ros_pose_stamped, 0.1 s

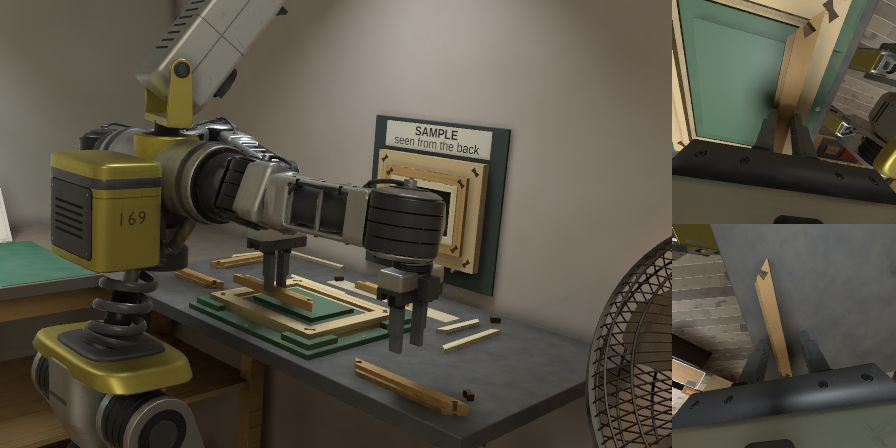R 270 -349 937, 1 0 -100, 100 5 1, 43. L 290 3 943, 0 0 -100, -100 -1 0, 20. Base. Camera -638 -1091 1339, 69 70 -19, 72 -69 7
right_pose: {position: {x: 0.2705, y: -0.3491, z: 0.9373}, orientation: {x: 0.688, y: 0.726, z: 0.003, w: 0.004}}
right_gripper: {position: 0.0434}
left_pose: {position: {x: 0.2901, y: 0.0028, z: 0.9431}, orientation: {x: -0.712, y: 0.702, z: 0.000, w: 0.002}}
left_gripper: {position: 0.0197}
base: {forward: 0.0000, left: 0.0000, turn_left: 0.000}

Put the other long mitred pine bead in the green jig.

right_pose: {position: {x: 0.2590, y: -0.3633, z: 0.9343}, orientation: {x: 0.703, y: 0.711, z: -0.002, w: 0.003}}
left_pose: {position: {x: 0.2901, y: 0.0028, z: 0.9410}, orientation: {x: -0.711, y: 0.703, z: -0.002, w: 0.002}}
left_gripper: {position: 0.0000}
